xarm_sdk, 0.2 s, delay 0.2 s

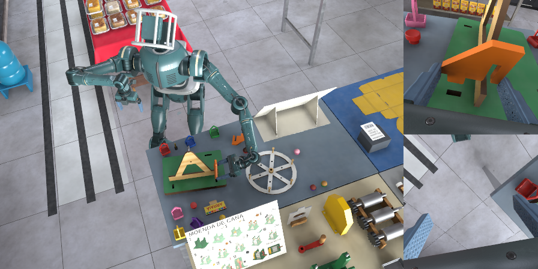R 328 -127 259, 0 0 -100, 0 100 0, 110. L 555 389 83, 28 -88 -38, -95 -30 0, 76. Base. Camera 1460 626 1631, -58 -19 -79, -20 98 -9
right.set_servo_cartesian([328.4, -127.3, 258.9, 179.9, 0.0, 180.0])
right.set_gripper_position(850)
left.set_servo_cartesian([555.1, 389.4, 82.8, -179.4, -68.0, -72.9])
left.set_gripper_position(588)
base.move(0.0, 0.0, 0.0)

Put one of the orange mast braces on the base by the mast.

left.set_servo_cartesian([554.5, 388.8, 72.0, -179.6, -68.4, -72.7])
left.set_gripper_position(513)
base.move(-0.1, 0.0, 0.0)
